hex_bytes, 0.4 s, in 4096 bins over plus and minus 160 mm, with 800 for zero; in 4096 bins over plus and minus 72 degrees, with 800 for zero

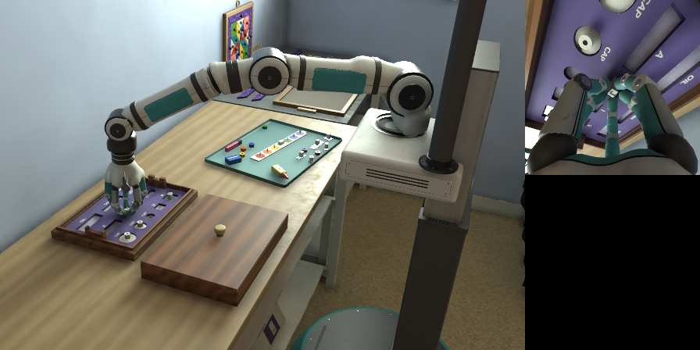R -346 832 1316, -1 100 -1, -77 0 64, 21, tips 0 -19 146, 18 -6 147, 11 15 147, -11 15 146, -18 -6 146. Base. Camera 866, 2 48 88, 100 -4 0

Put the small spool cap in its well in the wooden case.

7588306777FF7FF847D8C8007E87FF80D7FC7F980D81B8007FC80D8037E57FE800800800800
